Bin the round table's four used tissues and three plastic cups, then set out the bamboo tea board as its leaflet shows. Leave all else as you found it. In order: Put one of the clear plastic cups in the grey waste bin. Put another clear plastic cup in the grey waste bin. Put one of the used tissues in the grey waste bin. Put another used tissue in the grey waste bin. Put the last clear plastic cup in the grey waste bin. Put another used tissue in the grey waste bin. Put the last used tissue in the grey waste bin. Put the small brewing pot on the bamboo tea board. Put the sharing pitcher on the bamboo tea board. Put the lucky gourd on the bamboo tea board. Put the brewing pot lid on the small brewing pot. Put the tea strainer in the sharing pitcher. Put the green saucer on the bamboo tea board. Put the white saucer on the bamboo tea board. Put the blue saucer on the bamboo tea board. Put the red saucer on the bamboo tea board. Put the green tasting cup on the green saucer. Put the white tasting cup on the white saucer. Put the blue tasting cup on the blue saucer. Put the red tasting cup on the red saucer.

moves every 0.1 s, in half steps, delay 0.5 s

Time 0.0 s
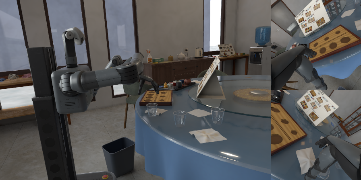C513 R512576567500600499600500507096t517487622i529606624m506607625r482607621e486529475 L483574662500600500400500492096t517513622i529394623m506393625r482393621e396588655

hold
E490499
E466497
E433493
E401490
E378488
E370487
E378488
E402490
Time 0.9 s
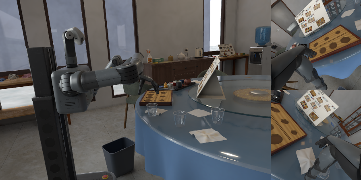C513 R512576567500600499600500508096t517487622i529606624m506607625r482607621e486529475 L483574662500600500400500492096t517513622i529394623m506393625r482393621e396588655

E437494
hold
hold
hold
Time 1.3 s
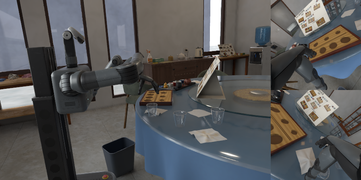C513 R512576567500600499600500508096t517487622i529606624m506607625r482607621e486529475 L483574662500600500400500492096t517513622i529394623m506393625r482393621e396588655

hold
hold
hold
hold
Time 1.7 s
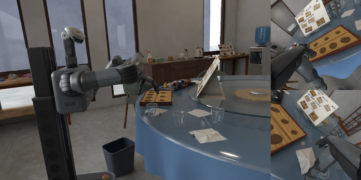C513 R512576567500600499600500508096t517487622i529606624m506607625r482607621e486529475 L483574662500600500400500492096t517513622i529394623m506393625r482393621e396588655

hold
Lr501516502
Lr504543493
Lr505561466
Lr503546449
Lr501521459
hold
Lr500501493
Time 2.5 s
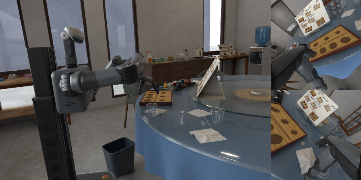C513 R512576567500600499600500508096t517487622i529606624m506607625r482607621e486529475 L483574662500600500400500492096t517513622i529394623m506393625r482397622e396588655

R500500498 Lt500499501i500501501m500502500r500500495
R499496482500502500500 L512498486t500493502i499507501m500507500e498488509
R499492462500506500500 L524496467t500489502i499508501m500511500e496472521
R497488438498514500500 L537496448500504500500t500493502i500506502m500503501e508470523
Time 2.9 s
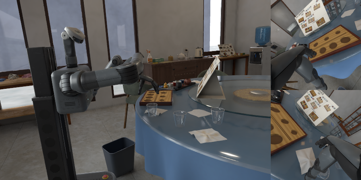C513 R512576567500600499600500508096t517487622i529606624m506607625r482607621e486529475 L483574662500600500400500492096t517513622i529394623m506393625r487460573e396588655

R496486421498520500500 L547496434500506500500t500499500i500501500m500501500
R495484405496524501500 L556498420500512500500t500498500i500502500m500501500
R494484389496528499500 L560500406500518498500t500483502i500507501m500510500r500500499
R492480377496532499500 L562502393500522498500t500501500i500499500m500501500r500500501
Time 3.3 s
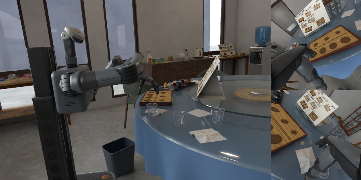C513 R512576565500600499600500507096t517487622i529606624m506607625r482607621e486529474 L484574661500600500400500492096t517511623i529397624m506396625r487460567e395587656

R489478374496536499500 L558504387498526498500t500500499i500500499m500501500r500500501
R486478372496538499500 L555506382498524498500t501486499i500508500m500507499r500499498
R486476372496536499500 L553508382498520498500t500502499i500500499m500501500r500499500e585486488
R484476371496536501500 L551506381500516498500i500498500m500498500e590492479
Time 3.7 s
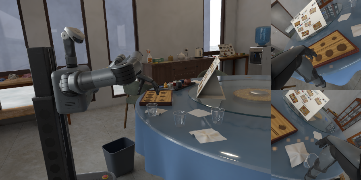C513 R511572546500600498600500490096t517487622i529606623m506607625r482607621e479525457 L496573644500600500400500499084t517503624i528404625m506402625r487460566e404579661

R483474373498538500500 L548506377500514498500r500500501e594496468
R478474372500538498500 L546508376500512498500t500504499i500499500
R479472374500536498500 L544508376498510498500
R477472374500536498500 L544506376498508498500
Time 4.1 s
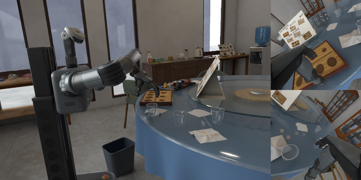C513 R508568518501600495593498465096t517487622i529606623m506607625r482607621e466522439 L509574619500600500401500516066t517492625i528409625m506409625r487459566e421574662

R477472376500532498500 L544506378500510498500
R479472374502528500500 L546506376500510498500
R481472373502524500500 L546504374500510498500
R481474373502518500500 L544500374500512500500
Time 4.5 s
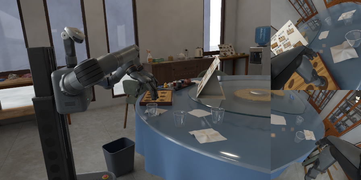C513 R504562490501600495580496440096t517487622i529606623m506607625r482607621e443517425 L519576593500600500403500526080t517501624i528405625m506405625r487459567e442573653

R478476372504512499500e389492515 L544498374498514500500
R481478377504508499500 L542496374498516498500
R484482383502506500500 L541496372498516498500
R488488390 L540498375498516498500
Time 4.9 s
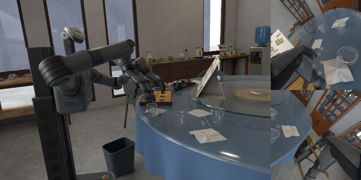C513 R499556463501600496564497423096t517487622i529606623m506607625r482607621e416513421 L529577566500600500406500533080t517502623i528405625m506405625r487459567e460571636

R492492402500502500500 L537504381498516498500
R495494420 L533512392498512498500
R496498436e490506502 L527516405498508498500
R497500450500500500500 L520520421498506498500
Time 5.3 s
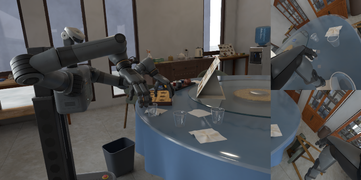C513 R495551436501600499557499418096t517487622i529606623m506607625r482607621e395511424 L538577538499600501410499543080t517502623i528405625m506405625r487459567e473565616

R497500462 L517522436
R498498478 L513520451500502498500
L508518464
L504510479
